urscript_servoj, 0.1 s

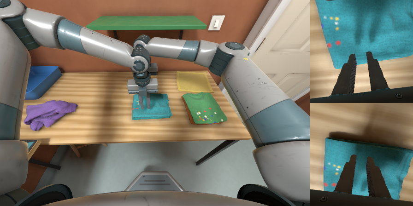R joints 94 8 -90 82 93 -91 -109, 622 51 83, 0 -1 -100, 7 -100 1, 22. L joints 112 22 -112 118 102 -69 94, 491 52 83, 0 0 -100, 7 -100 0, 22. Torso joints 597. Base. Head 0 49. Camera 134 1 519, 66 0 -75, 0 -100 0
servoj([1.6354, 0.1324, -1.5769, 1.4374, 1.6317, -1.5879, -1.9074]) # right
rq_move(212) # right
servoj([1.9591, 0.3799, -1.9489, 2.0643, 1.7865, -1.2072, 1.6435]) # left
rq_move(211) # left
set_torso([0.597])
set_base([0.000, 0.000, 0.0000])
set_head([-0.0001, 0.8504])

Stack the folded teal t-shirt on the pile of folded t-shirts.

servoj([1.6294, 0.0736, -1.5731, 1.3976, 1.6250, -1.5864, -1.8885]) # right
servoj([1.9680, 0.4462, -1.9622, 2.1262, 1.7711, -1.2124, 1.6401]) # left
set_base([0.000, 0.000, -0.0003])
